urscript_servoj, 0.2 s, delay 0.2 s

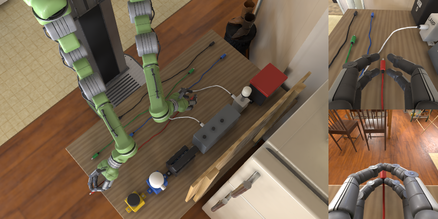R joints 12 18 48 25 97 95 -38, 603 -518 52, 2 -82 -57, -100 -2 0, 0, tips 18 -4 145, 18 4 145, -18 9 147, -18 -9 146. L joints -31 42 28 15 75 146 -35, 580 90 58, -1 79 -61, 100 1 0, 14, tips 18 15 147, 18 -15 147, -18 -15 147, -18 15 147. Torso joints 632. Base. Camera 982 -426 1469, -29 25 -92, 68 74 -2
servoj([0.2152, 0.3213, 0.8406, 0.4352, 1.6894, 1.6611, -0.6557]) # right
rq_move(255) # right
set_thumb([0.018, -0.004, 0.145]) # right
set_index([0.018, 0.004, 0.145]) # right
set_middle([-0.018, 0.009, 0.147]) # right
set_ring([-0.018, -0.009, 0.146]) # right
servoj([-0.5496, 0.7381, 0.4936, 0.2642, 1.3010, 2.5557, -0.6059]) # left
rq_move(227) # left
set_thumb([0.018, 0.015, 0.147]) # left
set_index([0.018, -0.015, 0.147]) # left
set_middle([-0.018, -0.015, 0.147]) # left
set_ring([-0.018, 0.015, 0.147]) # left
set_torso([0.632])
set_base([0.000, 0.000, 0.0000])

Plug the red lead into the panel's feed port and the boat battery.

servoj([0.2155, 0.3220, 0.8395, 0.4352, 1.6897, 1.6609, -0.6556]) # right
set_thumb([0.018, 0.025, 0.124]) # right
set_index([0.018, -0.037, 0.111]) # right
set_middle([-0.018, -0.037, 0.110]) # right
set_ring([-0.018, 0.035, 0.111]) # right
servoj([-0.5443, 0.7529, 0.3957, 0.3252, 1.3622, 2.4970, -0.5413]) # left
rq_move(246) # left
set_thumb([0.018, 0.010, 0.145]) # left
set_index([0.018, -0.009, 0.145]) # left
set_middle([-0.018, -0.009, 0.145]) # left
set_ring([-0.018, 0.009, 0.145]) # left
set_base([0.000, 0.000, -0.0002])
